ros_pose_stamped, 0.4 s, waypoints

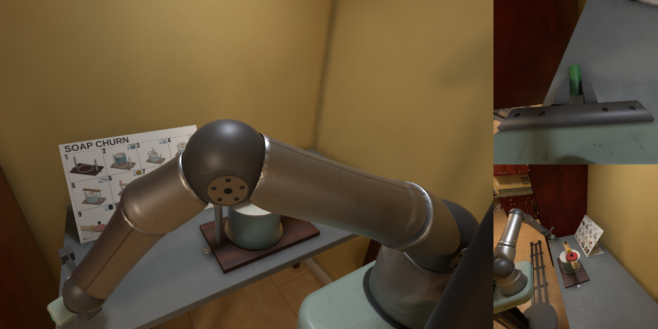R 416 592 819, 58 27 -77, 41 -91 0, 21. Camera -114 441 1401, 78 -41 -47, -46 -89 1
pose: {position: {x: 0.4164, y: 0.5921, z: 0.8186}, orientation: {x: -0.919, y: -0.197, z: -0.334, w: 0.074}}
gripper: {position: 0.0207}

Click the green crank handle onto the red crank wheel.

pose: {position: {x: 0.4163, y: 0.5911, z: 0.8281}, orientation: {x: -0.919, y: -0.197, z: -0.334, w: 0.075}}
gripper: {position: 0.0000}
